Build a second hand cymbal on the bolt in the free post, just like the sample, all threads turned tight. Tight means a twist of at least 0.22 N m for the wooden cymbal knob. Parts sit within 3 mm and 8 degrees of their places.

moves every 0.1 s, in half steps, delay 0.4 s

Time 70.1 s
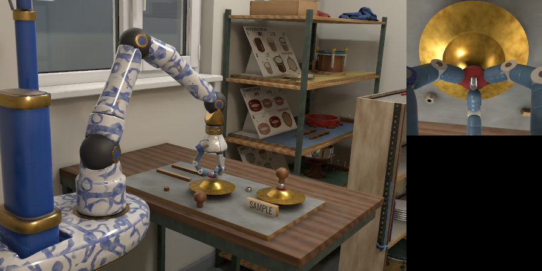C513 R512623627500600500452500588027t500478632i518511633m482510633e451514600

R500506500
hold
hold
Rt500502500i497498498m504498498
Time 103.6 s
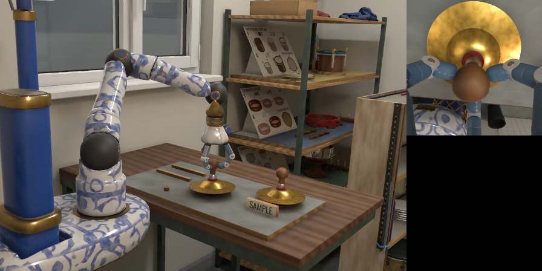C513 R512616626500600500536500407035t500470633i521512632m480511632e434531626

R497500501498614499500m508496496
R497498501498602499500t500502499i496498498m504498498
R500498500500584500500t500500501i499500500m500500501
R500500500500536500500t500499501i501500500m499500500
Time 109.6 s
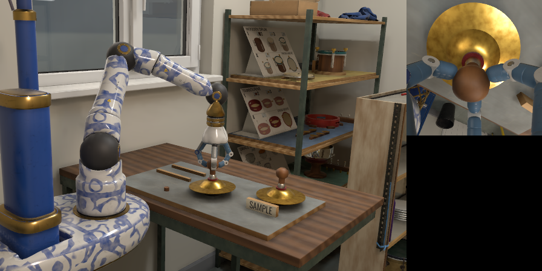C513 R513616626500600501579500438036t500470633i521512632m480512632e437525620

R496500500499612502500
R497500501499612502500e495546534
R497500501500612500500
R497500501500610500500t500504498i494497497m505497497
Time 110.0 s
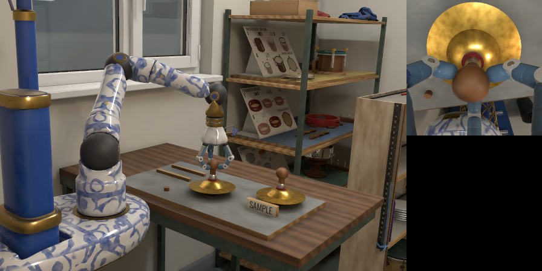C513 R512616626501600501516501401036t500470633i521512632m480512632e434534628

R498500499499592502500t500501499i498499499m502499499
R500498500499564502500t500500501i501500500m499500500e503528515
R500498500500508500500t500499502i501501500m499501500
R501500498500452500500t500498504i501501500m498501500
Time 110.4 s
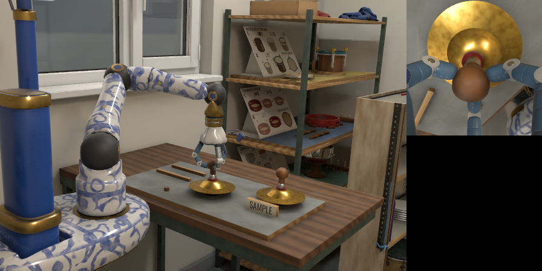C513 R511616626501600501428501431035t500470633i521512632m480512632e432544635

R501500498500416500500i502501500m498501500
R503500499500398500500t500498503e506464478
R503498499500390500500t500501499i502501499
R503498499500390500500t500502497
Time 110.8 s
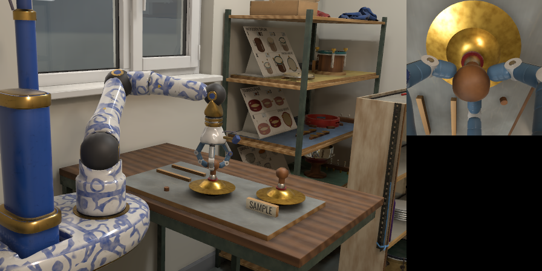C513 R511616626501600500412501452039t500469634i522513632m479513632e431548638

R501498498500390500500t500503496i501501500m498501500e507460472
R503498499500390500500t500501498i503502502m495503501
R502500501500388500500t500499499i504502502
R502500501500390500500t500498500e511462465
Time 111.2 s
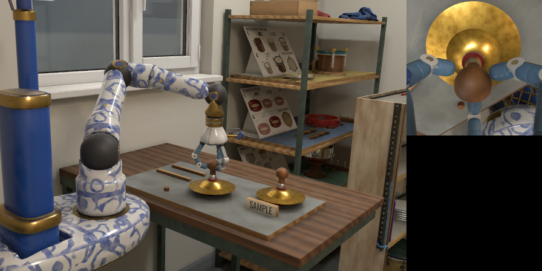C513 R512616626500600500470501404043t500467636i524514632m477514632e432540633

R502498501500390500500
R502498504500390500500
R502498501501392498500e514468462
R502498501501390498500
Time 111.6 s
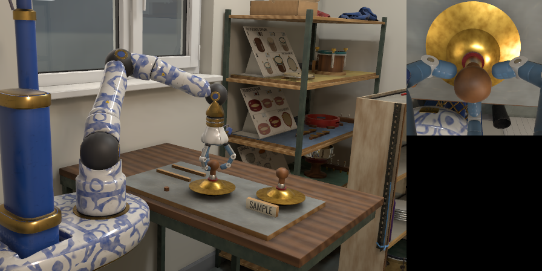C513 R512616626500600500552500415047t500469633i527516633m473516633e435531626

R501500503500390500500
R501500503500390500500e520476465
R499498502500390500500
R498498503500390500500
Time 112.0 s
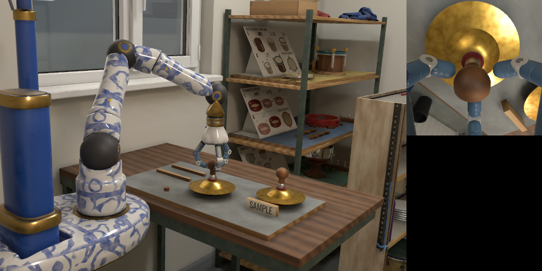C513 R513616626500600500596500471049t500468633i528516633m472516633e438523618

R499498502500390500500
R499500502500390500500e513488473
R497500501498390499500
R497498501498390499500
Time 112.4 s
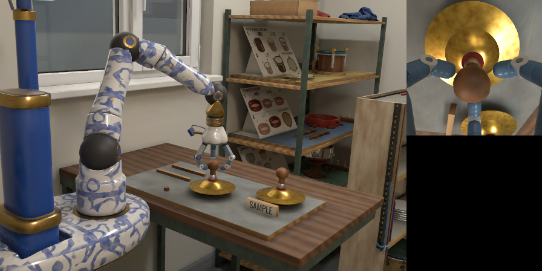C513 R512616627500600501579499561049t500468633i528516633m472516633e442517609

R498498499500392500500
R498500499500392500500t500503499i497499499m503498499
R498500499500388500500t500505499i495498499m504497499e511492481
R498500499500394500500
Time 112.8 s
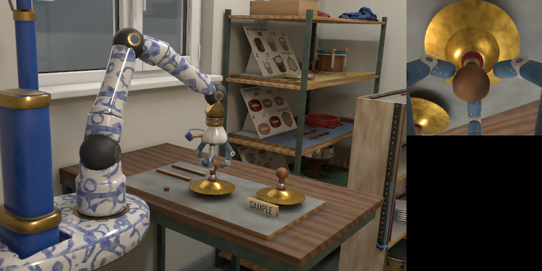C513 R512616627501600500507500600049t500468633i528516633m472516633e445514602

R498500499500410500500t500498501i496497500m504497500
R498498499500434500500i496497500m504498500
R498498499498464499500t500497500i496497500m504498500
Ri501500500m505498500
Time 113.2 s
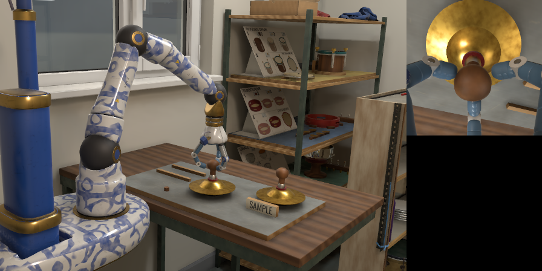C513 R512616627500600501431500572043t500471633i525515633m475515633e449512597

Rm504498500
Rt500502499i497498498m502499498
Rt500505498i492496496m505497496
Rt500507497i488494494m508495494
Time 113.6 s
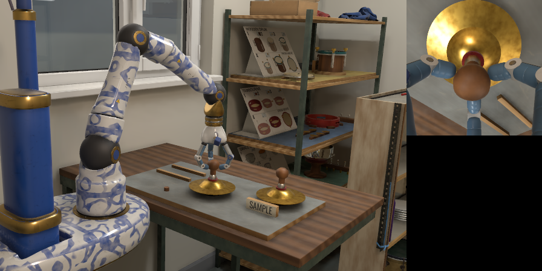C513 R511616627500600500408500539039t500468634i522513633m478512633e450511594

R501500498502508501500t500511495i484491490m514492491
R501500498502518501500t500516492i478487484m520488485
R501500498500534500500t500516492m520488485
R500500500500552500500
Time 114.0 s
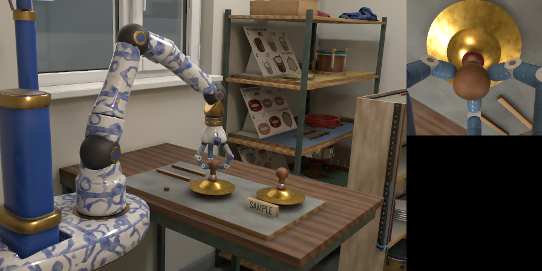C513 R511616627500600500408500539037t500469633i522513632m480511632e450511594

R500500500499574502500t500512495i484490490m515492490
R503502499499594502500i484491490
R502502501500604500500t500513494i482489488m517491489
R502502501500606500500t500515493i480488486m518489487
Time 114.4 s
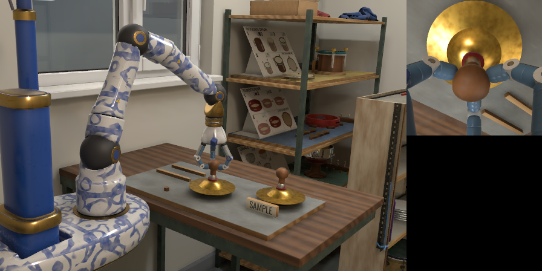C513 R511617627500600501414500551034t500471632i520512631m481511631e450511594

R503502499500608500500t500516492i479488485m519489486
R503502499500610500500
R501502498500608500500
R501502498500608500500
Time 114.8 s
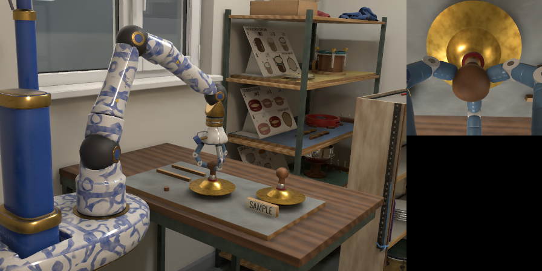C513 R512617627500600500473500596034t500471632i520512632m482511631e449512598

R501502498500606500500
R501502498500606500500
R501500498500608500500
R499500497500608500500
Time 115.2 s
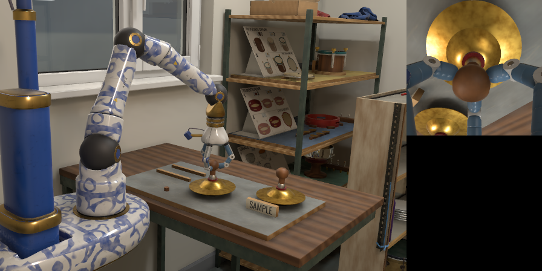C513 R512617627500600500553500585033t500471632i520512631m482511631e446514602

R498502499500606500500
R498502499500608500500
R498502499498594499500
R500500500498574499500
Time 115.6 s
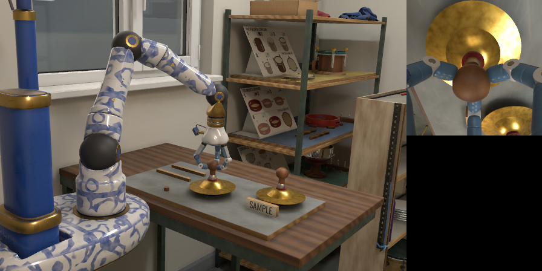C513 R513617627500600500598500520033t500471632i520512632m482511631e444516607

R500502500500562500500
R498502499500558500500
R498502499500560500500t500514493i481489487m517490489
R498502499498560499500t500516492i479488485m519488487
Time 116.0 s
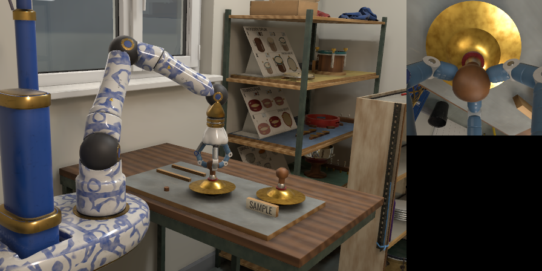C513 R512617626500600500589501454033t500471632i520512631m482511631e440520613

R500502500498560499500
R500502500500558500500m518488487
R498502499500560500500
R500502500500560500500
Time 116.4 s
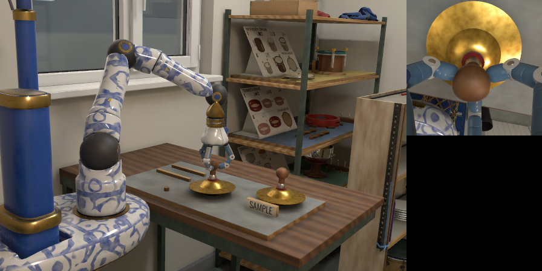C513 R512617626500600501553501415034t500471632i521511631m482511631e438523618

R500502500500550500500
R500502500499534502500
R500502500497524501500i477490485m517487487
R500500500500496500500
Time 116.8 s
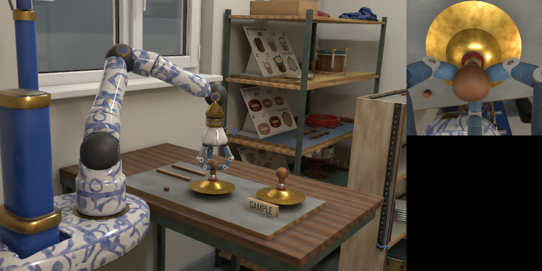C513 R512617626500600501511501401033t500471632i521511631m483511631e436527622

hold
hold
hold
hold
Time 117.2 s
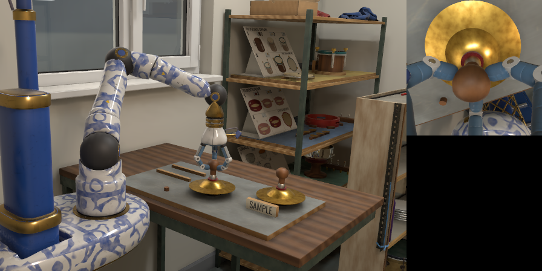C513 R512617626500600500489500401033t500471632i522510631m483512631e435529624

Rt500512494i482493489m513489491
Rt500504498i493497497m505496497
Rt500500501i500500501m501500500
Rt500500501m499500500
Rt500499503i501500500m499500500
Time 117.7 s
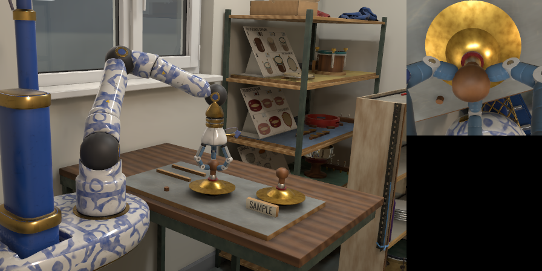C513 R512617626500600501495501400033t500471632i521511631m482512631e435528624

Rt500498504i501501499m498500500
Rt500494507i505504500m494503500
Rt500494506i509506504m488505505
Rt500494503i507505504
Rt500498499m494503504
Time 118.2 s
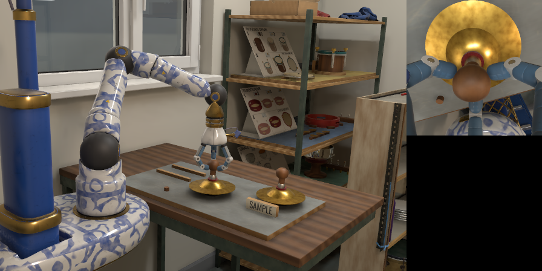C513 R512617626500600501495501400038t500469634i523512633m481513632e435528624

Rt500502496m498501501
Rt500503496
R500498500t500501499i501501502m499500502
R500488500t500494507i506504509m494503508
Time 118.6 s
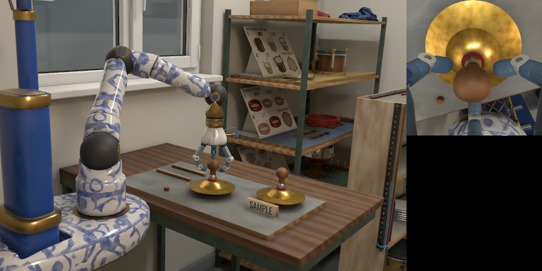C513 R512617626500600501494501400055t500463641i530517636m471517636e435529624

R500478500t500493508m494503508
R500464500
R500450500m499501502
R500430500
